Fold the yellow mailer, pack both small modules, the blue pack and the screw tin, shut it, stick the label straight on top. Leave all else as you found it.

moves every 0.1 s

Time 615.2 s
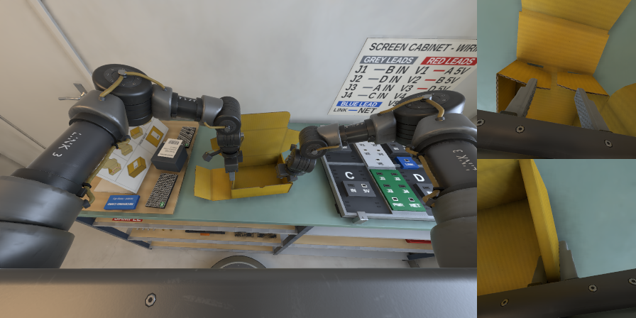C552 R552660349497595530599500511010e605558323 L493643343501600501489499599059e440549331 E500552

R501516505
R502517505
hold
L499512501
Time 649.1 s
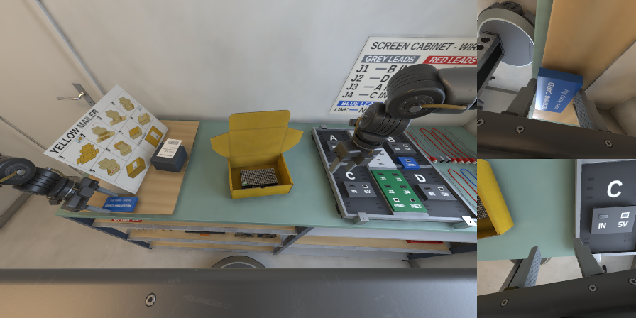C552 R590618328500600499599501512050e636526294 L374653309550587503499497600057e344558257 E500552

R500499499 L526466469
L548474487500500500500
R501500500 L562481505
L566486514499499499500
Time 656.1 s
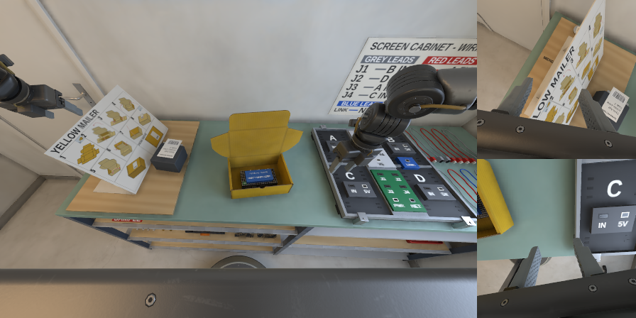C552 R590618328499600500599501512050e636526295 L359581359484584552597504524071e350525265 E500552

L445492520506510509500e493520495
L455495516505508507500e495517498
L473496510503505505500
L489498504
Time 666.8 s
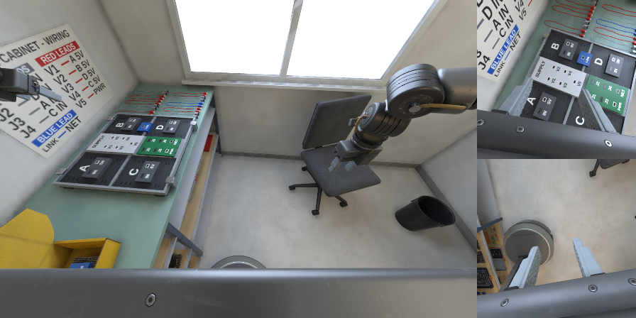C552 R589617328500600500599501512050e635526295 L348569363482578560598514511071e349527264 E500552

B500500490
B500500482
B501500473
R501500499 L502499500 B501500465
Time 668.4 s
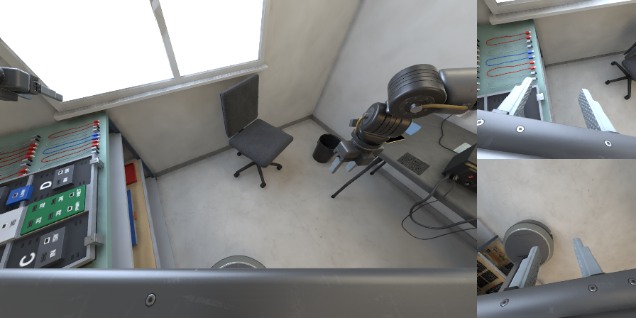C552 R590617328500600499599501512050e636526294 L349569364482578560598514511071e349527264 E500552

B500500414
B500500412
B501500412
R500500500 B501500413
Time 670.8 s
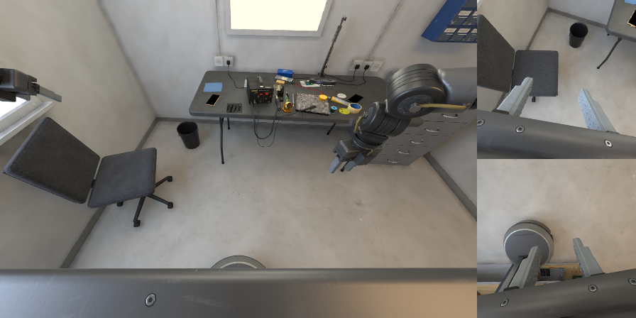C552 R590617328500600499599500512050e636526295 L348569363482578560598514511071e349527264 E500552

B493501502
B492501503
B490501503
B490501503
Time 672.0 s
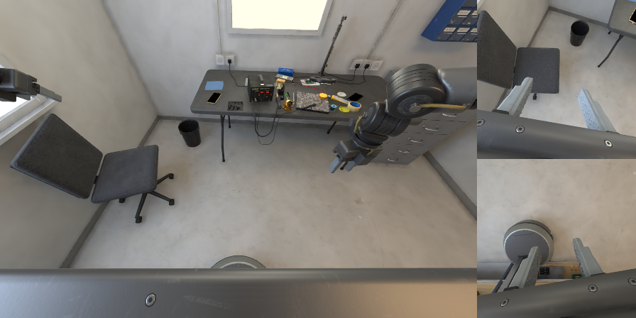C552 R590617328500600499599501512050e636526295 L348569363482578560598514511071e349527264 E500552

hold
hold
hold
hold
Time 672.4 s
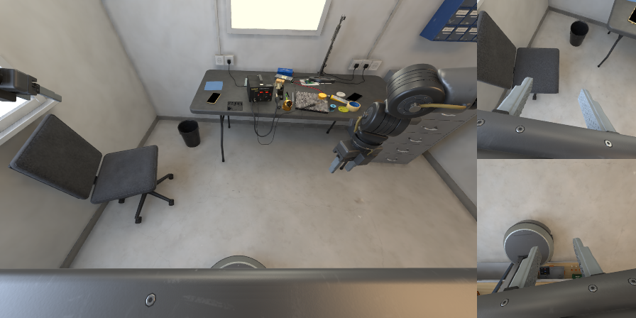C552 R589617328500600500599501512050e635526295 L348569363482578560598514511071e349527264 E500552

hold
hold
B500500500
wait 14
R500478500
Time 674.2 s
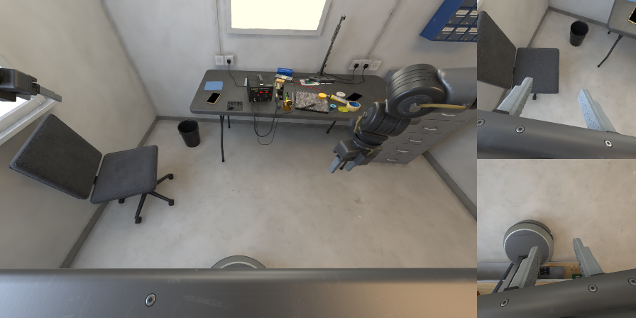C552 R589617328500600500599501512050e635526295 L348569363482578560598514511071e349527264 E500552

R500456500
R500442500e496460483
R500443499e492457483
R500445499e489455481
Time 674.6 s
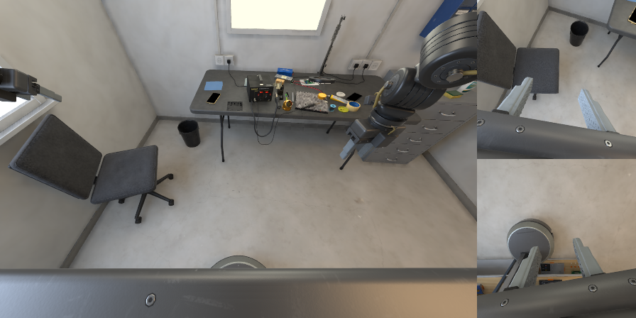C552 R590595328499600500599501512050e634513289 L348569363482578560598514511071e349527264 E500552

R500452500e490465484
R500469500e493478490
hold
hold
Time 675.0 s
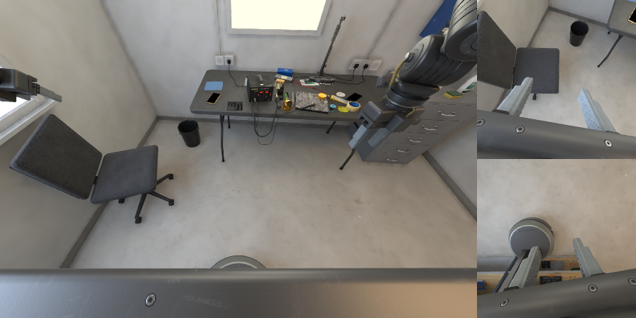C552 R589585328499600500599501512050e632504285 L348569363482578560598514511071e349527264 E500552

hold
hold
hold
hold
B501500497
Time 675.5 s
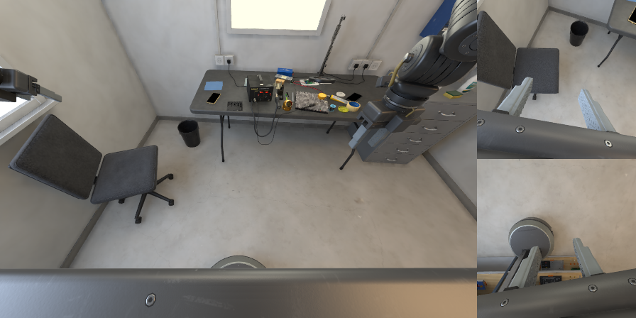C552 R589585328499600500599501512050e632504285 L348569363482578560598514511071e349527264 E500552

B504500492
B506500486
B509500479
L502500502 B511500473
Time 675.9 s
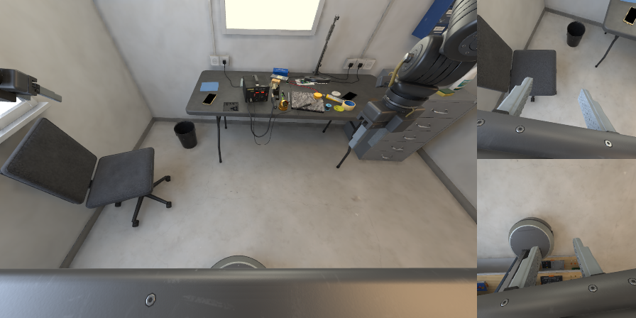C552 R589585328499600500599501512050e632504285 L348569363482578560598514511071e349527264 E500552

R502500500 B514500467
B517499461
L501500501 B519499456
B521499451
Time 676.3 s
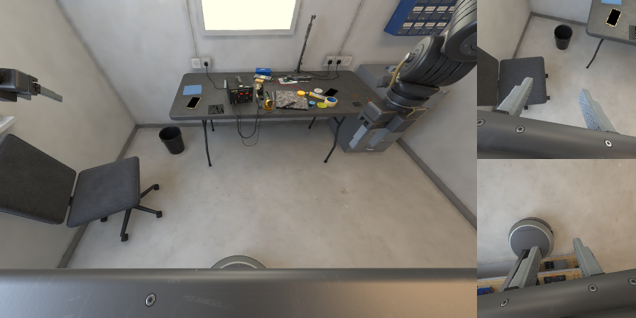C552 R590585328499600500599501512050e632504285 L349569363482578560598514511071e349527265 E500552

B523499447
B526498441
L501500501 B528498435
B530498431
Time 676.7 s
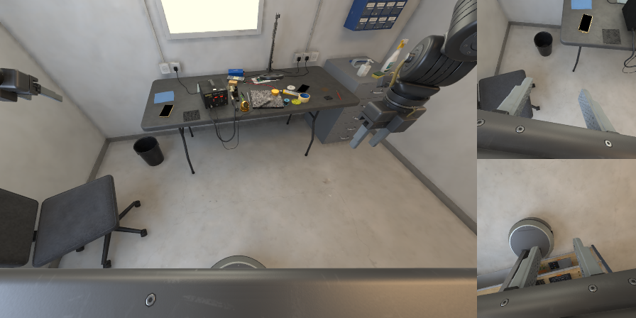C552 R590585328499600500599501512050e634504283 L349569364482578560598514511071e351527270 E500552

R502501501 B531498429
R502501500 B533497426
L501499499 B535497421
B535497421
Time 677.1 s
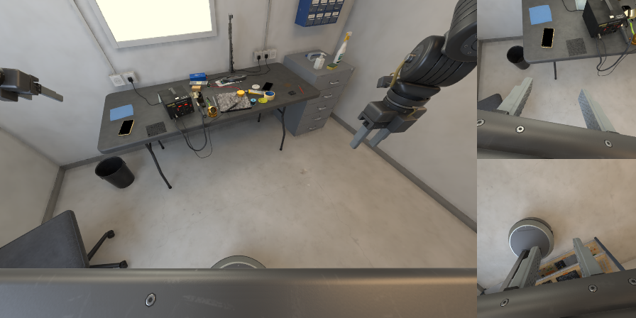C552 R590585328499600500599501512050e633504284 L349570364482578560598514511071e349527265 E500552

B537496418
B538496415
B539496415
B539496416
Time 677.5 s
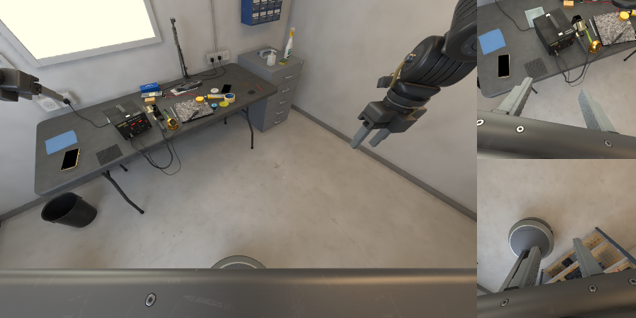C552 R590585328499600500599501512050e635504282 L349570364482578560598514511071e351527271 E500552

B540496414
B540496414
B540496414
B540496414
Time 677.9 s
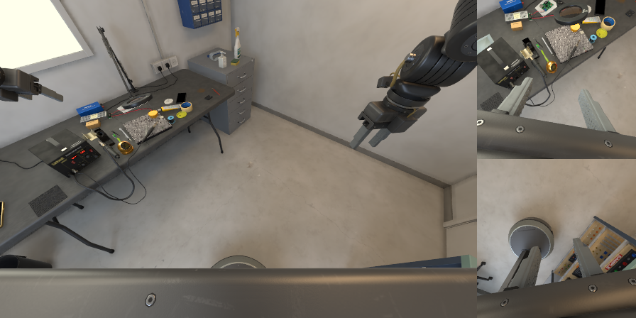C552 R590585328499600500599501512050e633504284 L349570364482578560598514511071e349527265 E500552

B540496414
B540496415
B538496417
B538496418
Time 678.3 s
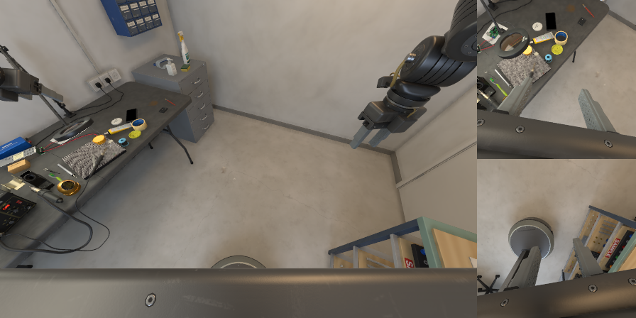C552 R590585328499600499599501512050e632504284 L349570364482578560598514511071e349527264 E500552

B537496419
B535497425
B535497426
B534497427
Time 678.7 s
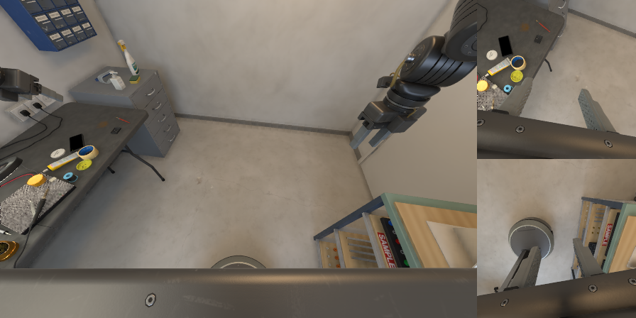C552 R590585328499600500599501512050e632504284 L349569364482578560598514511071e349527265 E500552

B532497430
B530497436
B529497439
B526497445
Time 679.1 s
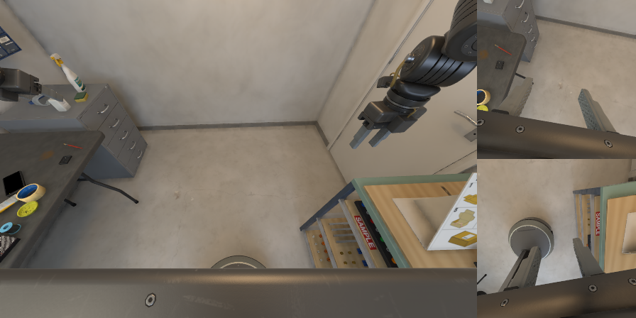C552 R590585328499600499599501512050e632504284 L349569364482578560598514511071e349527264 E500552

R499499499 L499499498 B524498449
L499499498 B522498456
B520498459
B518498464
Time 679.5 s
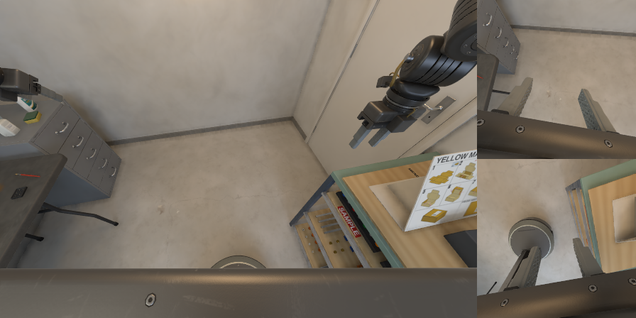C552 R590585328499600500599501512050e632504284 L349569363482578560598514511071e349527264 E500552

B516498469
B513499475
B510499479
R499499499 L498500497 B507499483
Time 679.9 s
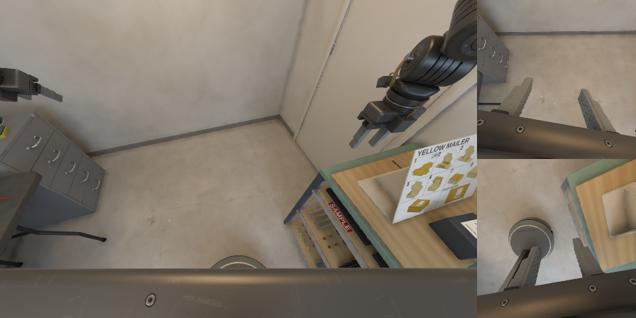C552 R590585328499600499599501512050e632504284 L349569363482578560598514511071e349527264 E500552

R498499499 B505499487
B503499493
hold
hold
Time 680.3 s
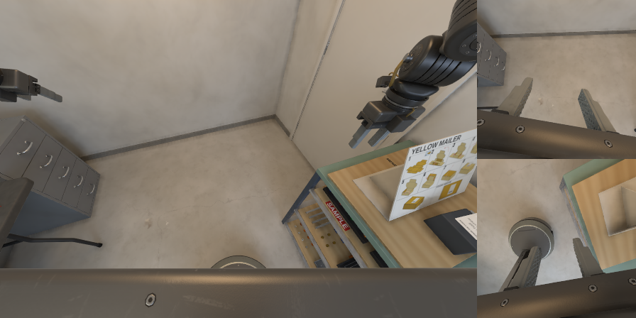C552 R589585328499600500599501512050e632504285 L348569363482578560598514511071e349527264 E500552

hold
L500499499
hold
hold
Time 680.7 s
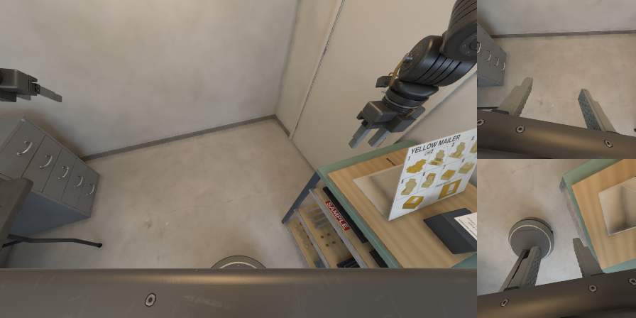C552 R589585328499600500599501512050e632504285 L348569363482578560598514511071e349527264 E500552

hold
hold
hold
B500500500
B501500497
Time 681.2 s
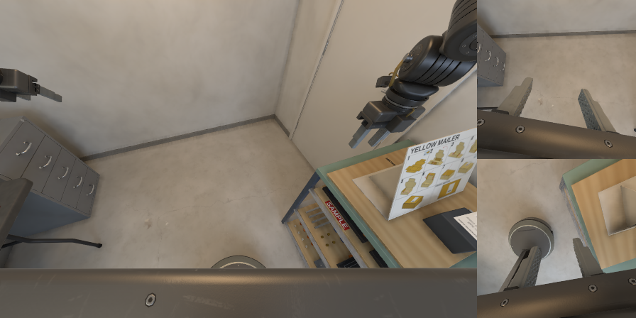C552 R589585328499600500599501512050e632504285 L348569363482578560598514511071e349527264 E500552

B502500492
B504500485
B506500479
L502500502 B508500474
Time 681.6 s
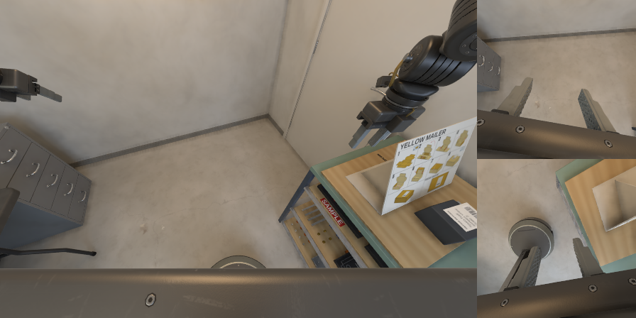C552 R590585328499600500599501512050e631504286 L349569363482578560598514511071e348527262 E500552

B509500469
R501500500 B510500463
R501500499 B511500456
L501499500 B513499451
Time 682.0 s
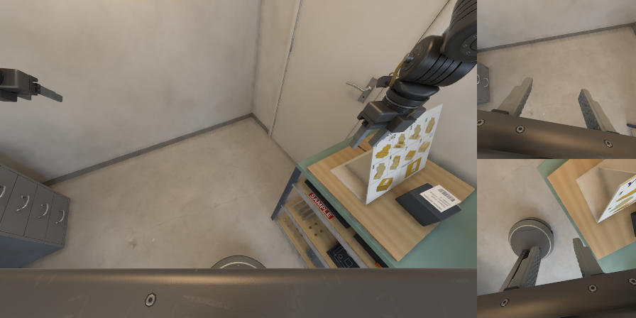C552 R590585328499600500599501512050e631504286 L349569363482578560598514511071e348527261 E500552

B514499446
B515499442
L502500501 B516499438
L501500500 B518499432
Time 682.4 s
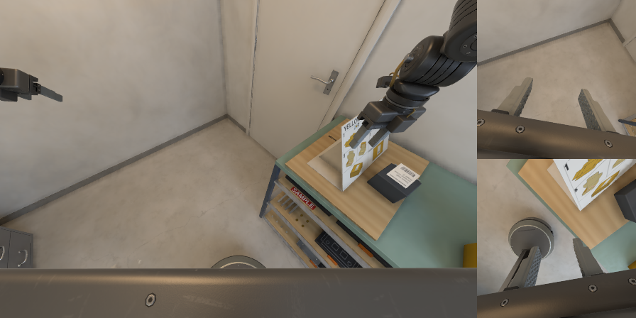C552 R590585328499600500599501512050e630504287 L349569364482578560598514511071e348527259 E500552

R501500499 B519499428
B519499426
B520498422
L501499500 B521498419
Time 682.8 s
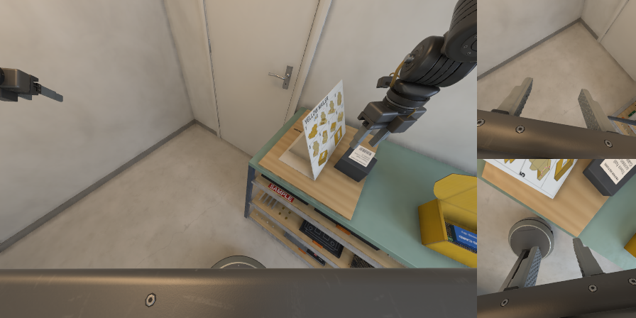C552 R590585328499600500599501512050e630504287 L349569364482578560598514511071e348527258 E500552

B522498418
B522498417
B522498415
B522498415
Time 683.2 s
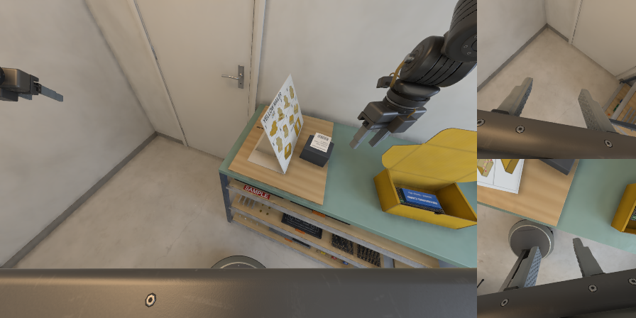C552 R590585328499600499599501512050e630504287 L349569364482578560598514511071e348527259 E500552

B522498415
L501499499 B522498414
B521498417
B521498417
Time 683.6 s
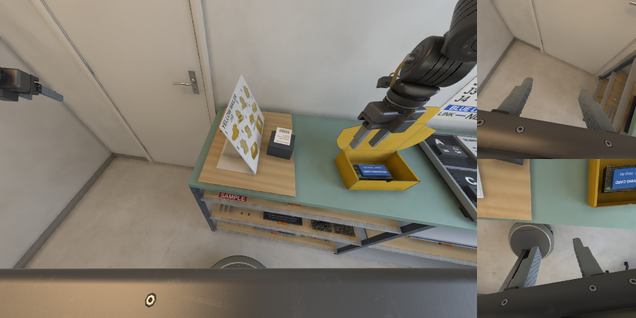C552 R590585328499600499599501512050e632504284 L349569364482578560598514511071e349527265 E500552

B521498417
B521498421
B520498423
B519498426
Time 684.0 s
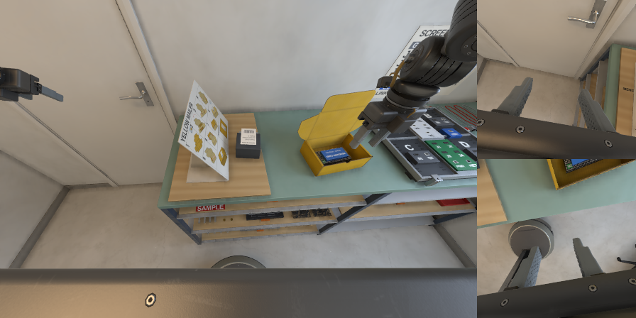C552 R590585328499600499599501512050e630504286 L349569364482578560598514511071e348527259 E500552

R500499499 B518498429
L500499498 B518498432
B516498437
B515498442
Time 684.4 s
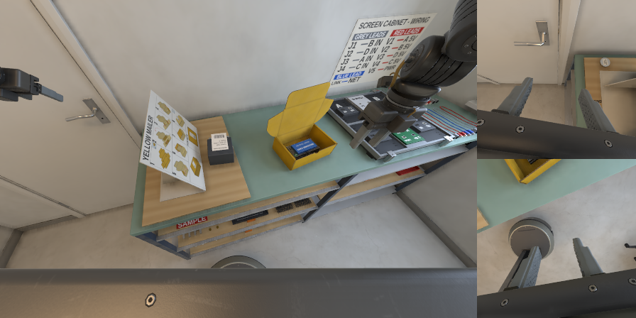C552 R590585328499600500599501512050e632504284 L349569364482578560598514511071e349527265 E500552

B514498446
L499499498 B513498451
B511498457
R499500500 B509498462
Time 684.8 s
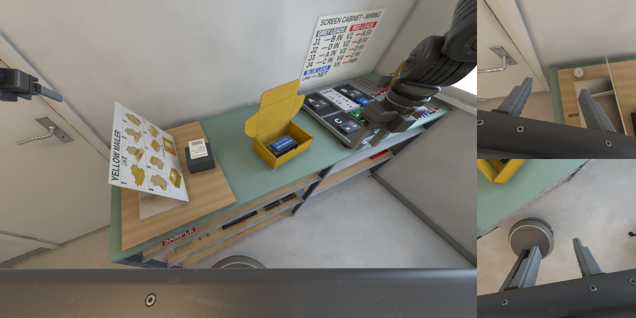C552 R590585328499600500599501512050e631504285 L349569363482578560598514511071e348527261 E500552

B508498467
B507498473
L499500499 B505499479
B503499485
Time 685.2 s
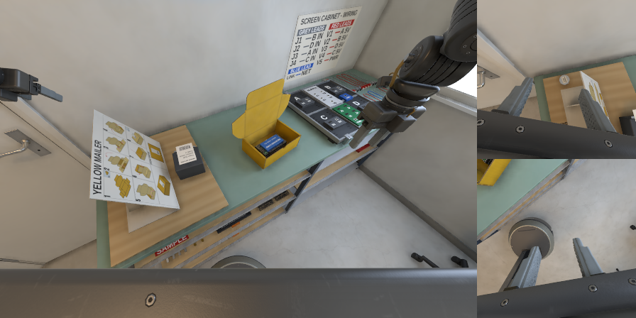C552 R590585328499600499599501512050e632504284 L349569363482578560598514511071e349527263 E500552

R499499500 L498500498 B502499490
hold
hold
hold
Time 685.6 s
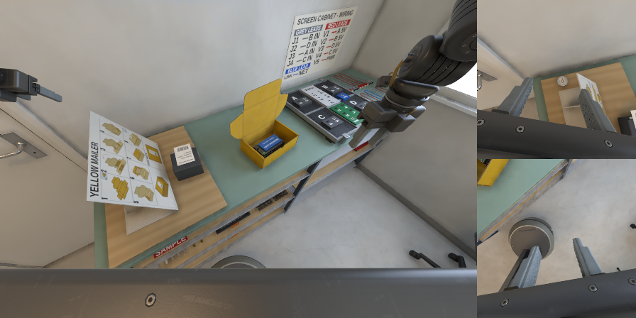C552 R589585328499600500599501512050e632504285 L348569363482578560598514511071e349527264 E500552

hold
L496524497500504497500 B500500500
L492549495499509494500
L487566492499511492500
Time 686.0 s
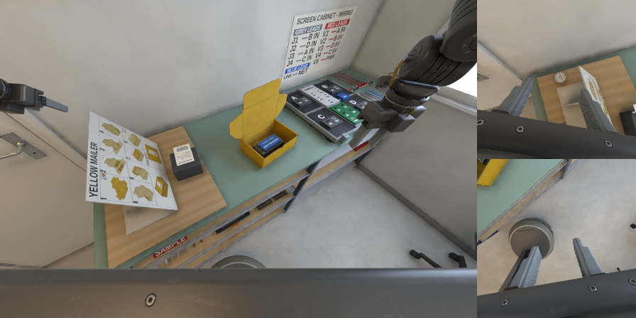C552 R589585328499600500599501512050e631504285 L347578362488579560599511506071e346533262 E500552

L487565494500511492500
L491565498500510492500
L496564504500508493500
L500563512500506495500
